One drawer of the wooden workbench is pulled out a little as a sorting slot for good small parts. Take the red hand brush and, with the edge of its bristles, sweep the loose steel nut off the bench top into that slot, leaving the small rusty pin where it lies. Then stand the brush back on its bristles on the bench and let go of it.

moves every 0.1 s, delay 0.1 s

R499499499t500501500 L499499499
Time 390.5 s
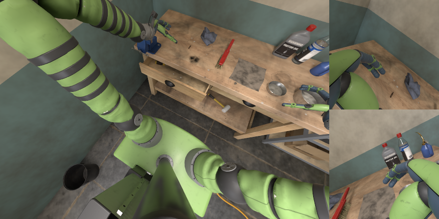C568 R659617315452550572579488561118t515472641i523610644m506610644e614527220 L512608411582553521527495404118t515527641i523390644m506390644e435520310

R497500503499501502500i500499500m500499500
R495501508497503504500t500502501i500498500m500497500
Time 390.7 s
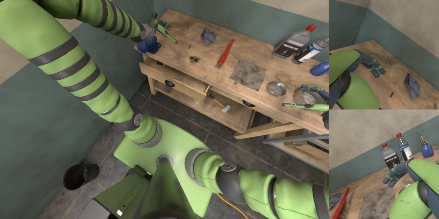C568 R659617315452550572579489560118t515474641i523610644m506610644e614527220 L512608411582553521527495404118t515527641i523390644m506390644e435520310

R491503515495504507500i500498500
R489504520493506509500t500503501m500499500
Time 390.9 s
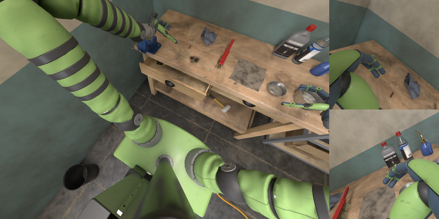C568 R658618316452550572580491560118t515474641i523609644m506609644e614527220 L512608411582553521527495404118t515527641i523390644m506390644e435520310

R486505527491508511500t500504501
R483506533489510513500t500507502i500497500m500499500
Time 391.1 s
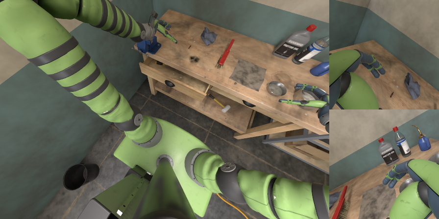C568 R656619321451550571583500556116t515477642i523608644m506608644e613526221 L513608411582553521527495404118t515527641i523390644m506390644e435520310

R480507539487512515500t500503501m500497500
R478509544486513515500i500495500m500495500
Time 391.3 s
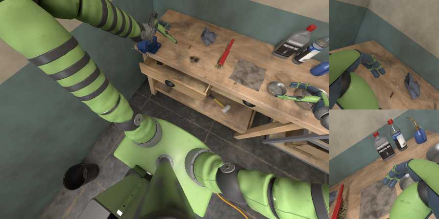C568 R654620326451551571585508552112t515480643i523606644m506608644e613526222 L513608411582553521527495404118t515527641i523390644m506390644e435520310

R476510547486515515500t500502499i500495500m500495500
R474510550487516513500t500503499i500495500m500495500
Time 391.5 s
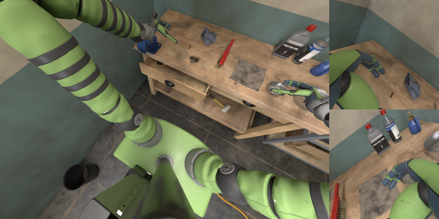C568 R649622335452553570588523542107t515481643i523603644m506603644e613526225 L513608411582553521527495404118t515527641i523390644m506390644e435520310

R476508546488515511500t500504500i500495500m500495500
R479507537491512507500t499503502i500495500m500495500
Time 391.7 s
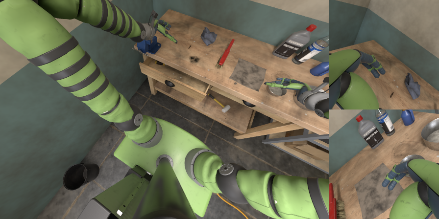C568 R645624343455555571589532532102t516483643i523600644m506600644e613526230 L513608411582553521527495404118t515527641i523390644m506390644e435520310

R484505528493510505500t500506502i500498500m500499500
R487504524494508504500t500512503i500495501m500498500
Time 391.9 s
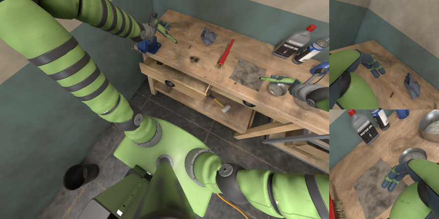C568 R643625347457556571589536527098t515484644i523597644m506598644e614527231 L512608410582553521527495404118t515527641i523390644m506390644e435520310

R487504523495508503500t500498498i500499500m500498500
R488504522495507503500t500496500i500496500m500495500
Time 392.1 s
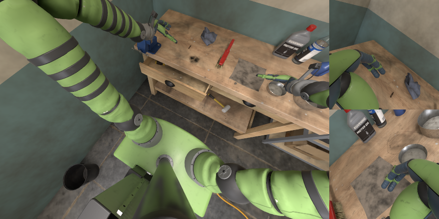C568 R641626352458557571590539521090t515491645i523595644m506598644e613526235 L512608410582553521527495404118t515527641i523390644m506390644e435520310

R487504522496507502500t500498498m500495500
R487503522496507501500t500507503i500496500m500498500e472494537
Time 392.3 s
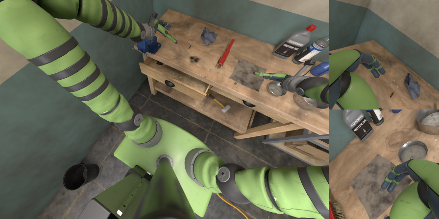C568 R639627356461559571590541516094t515485645i523593644m506594644e609525242 L512608410582553521527495404118t515527641i523390644m506390644e435520310

R488503522496507500500t500517503i500491500m500496500e470495537
R489502521496507500500t500502500i500499500m500499500
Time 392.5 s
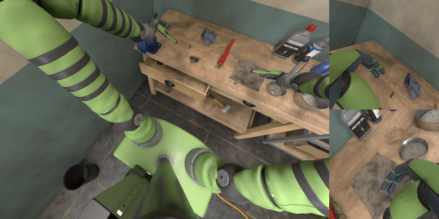C568 R636628360463560571590542511082t515493647i523589644m506593644e605524249 L512608410582553521527495404118t515527641i523390644m506390644e435520310

R489503521495507500500t500494496i500499500
R485506528494510500500t500496496m500498500
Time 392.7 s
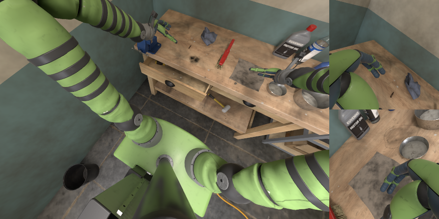C568 R635628362465561571590542508081t515494646i523589644m506591644e603524251 L512608410582553521527495404118t515527641i523390644m506390644e435520310

R478508540493513498500e461505551
R471510552492517496500i500496500m500495500e450510563
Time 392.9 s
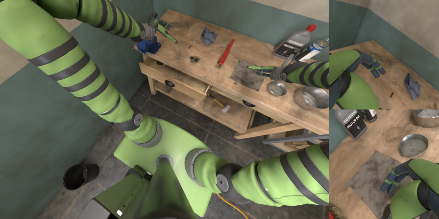C568 R633630367469564570590543501085t515490643i523589644m506591644e599524256 L512608410582553521527495404118t515527641i523390644m506390644e435520310

R467511559491519492500t500504501m500495500e443518569
R466511561491520489500t500505501i500495500m500495500e438525571
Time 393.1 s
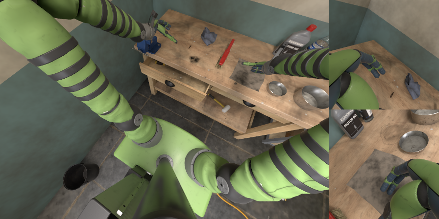C568 R628632378479569569591539488079t515492643i523586644m506587644e587527271 L512608410582553521527495404118t515527641i523390644m506390644e435520310

R466512561491519487500t500505501m500496500e437534569
R466512559492518485500t500505501i500495500m500495500e439541566
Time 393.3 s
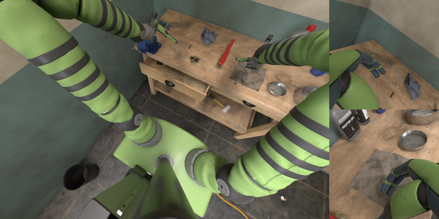C568 R624634386489573568591534478074t515495644i523584644m506585644e582529277 L512608410582553521527495404118t515527641i523390644m506390644e435521310

R468512555493517483500t500505501
R471511549494515482500t500505501i500496500m500496500
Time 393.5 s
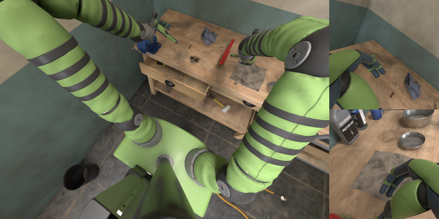C568 R620636396502576564591525468068t515498645i523581644m506582644e572535288 L512608410582553521527495404118t515527641i523390644m506390644e435520309

R475510542495513483500t500502501i500498500m500499500
R479508534496510486500t500509502i500493499m500496499
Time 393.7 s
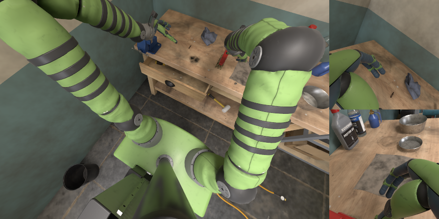C568 R616638404515578561590514459063t515501645i523579644m506580644e564543297 L512608410582553521528495404118t515527641i523390644m506390644e435520309

R483506527497508488500t500503500i500498500m500498500
R488504519498505491500t500507501i500495499m500497499
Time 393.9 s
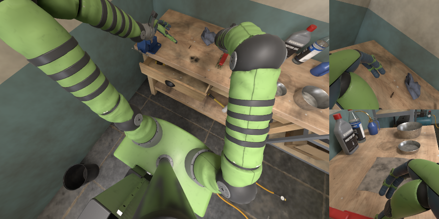C568 R612640410527578557588504453055t515506646i523575644m506577643e556554306 L512608410582553521528495404118t515527641i523390644m506390644e435520309

R494503510t500498499i500502500m500500501
hold
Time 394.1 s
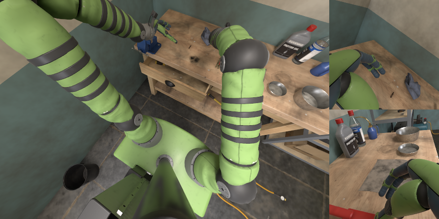C568 R611641412531577556587501451053t515507646i523574643m506577643e555557308 L513608410582553521527495404118t515527641i523390644m506390644e435520309

Rm500501500
hold
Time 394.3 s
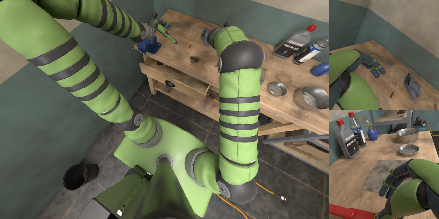C568 R611641413532577555587500451057t515505646i523577643m506577644e554559309 L513608410582553521527495404118t515527641i523390644m506390644e435520309

R500499499
hold
R501502501
R503506504t499500500m500499500
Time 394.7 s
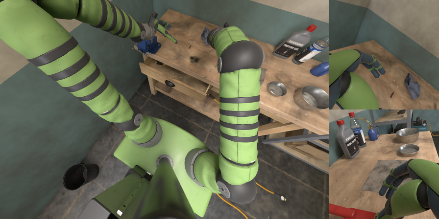C568 R611641413532577556587500451058t515505646i523577643m506578643e554559309 L513608410582553521527495404118t515527641i523390644m506390644e435520309

R507515510500501500500
R510522516t500502500i500498500m500498500e505529518
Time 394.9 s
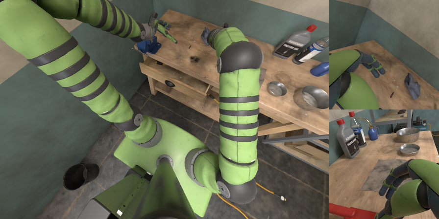C568 R612643415532577555587500450057t515505646i523577643m506577643e555561311 L513608410582553521527495404118t515527641i523390644m506390644e435520309

R512529521t500503500i500499500m501500500
R513531522t500508502i500495500m500498500
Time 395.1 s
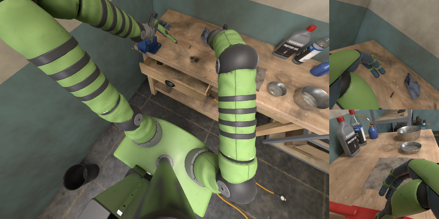C568 R613646417532577555587500450055t515506646i523576643m506576643e555564312 L513608410582553521527495404118t515527641i523390644m506390644e435520309

R512527519t500502500i500497500m500497500
R510521514501500500500t500507501i500496500
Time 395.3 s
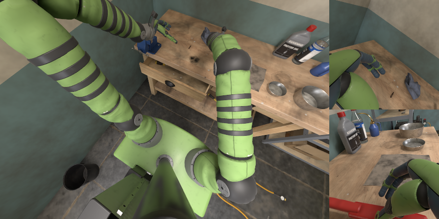C568 R615653422532577555586499450048t515511647i523573643m506575643e558573317 L513608410582553521527495404118t515527641i523390644m506390644e435520309

R507513509t500499499i500499500m500499500
R504509506t500502500i500499500m500499500
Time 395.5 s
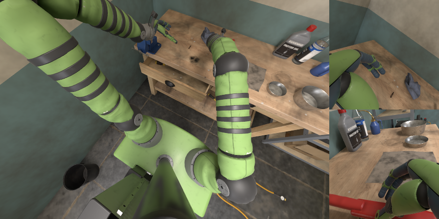C568 R617656424532577555586500450045t515512647i523572643m506574643e559577319 L513608410582553521527495404118t515527641i523390644m506390644e435520309

Rt500498499m500498500
Rt500499500
